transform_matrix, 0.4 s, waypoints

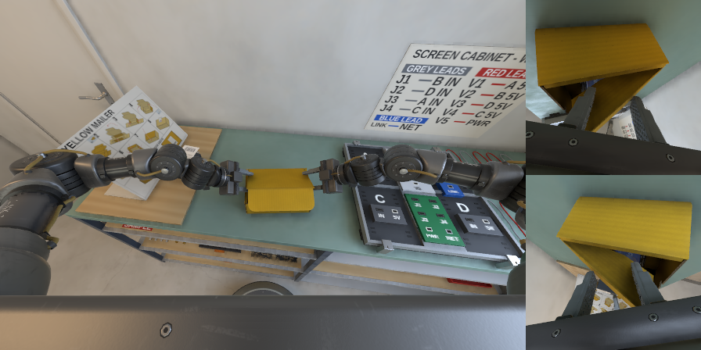R 512 -166 116, 31 67 -68, -90 -2 -44, 49. L 508 49 115, 34 -65 -68, 90 2 44, 49. Base. Head 0 52. Camera 124 0 647, 62 0 -79, 0 -100 0
right matrix: 0.304 -0.900 0.313 0.512 -0.747 -0.021 0.665 -0.166 -0.592 -0.436 -0.678 0.116; gripper: 0.049
left matrix: 0.270 0.900 0.343 0.508 0.759 0.020 -0.651 0.049 -0.593 0.436 -0.677 0.115; gripper: 0.049
base: 0.000 0.000 0.000
head: -0.001 0.908

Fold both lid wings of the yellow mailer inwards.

right matrix: 0.262 -0.929 0.263 0.544 -0.763 -0.032 0.646 -0.214 -0.591 -0.369 -0.717 0.128; gripper: 0.063
left matrix: 0.204 0.953 0.225 0.517 0.781 -0.020 -0.625 0.097 -0.591 0.303 -0.748 0.158; gripper: 0.064
